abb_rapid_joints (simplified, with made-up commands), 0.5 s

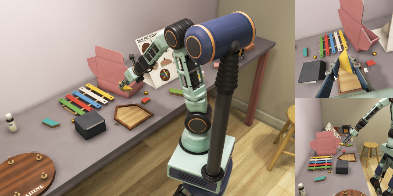R joints -12 11 -42 130 86 11 91, 505 -227 207, 61 -24 -76, -35 -94 2, 35. Torso joints 402. Base. Camera -213 971 1124, 35 -73 -59, -91 -42 -2
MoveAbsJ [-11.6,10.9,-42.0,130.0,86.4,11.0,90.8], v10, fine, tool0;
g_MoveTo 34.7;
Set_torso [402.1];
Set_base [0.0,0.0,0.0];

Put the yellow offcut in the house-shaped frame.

MoveAbsJ [-19.5,31.2,-49.4,134.3,131.7,28.0,57.1], v300, fine, tool0;
g_MoveTo 0.0;
Set_torso [403.5];
Set_base [0.0,-0.2,0.0];
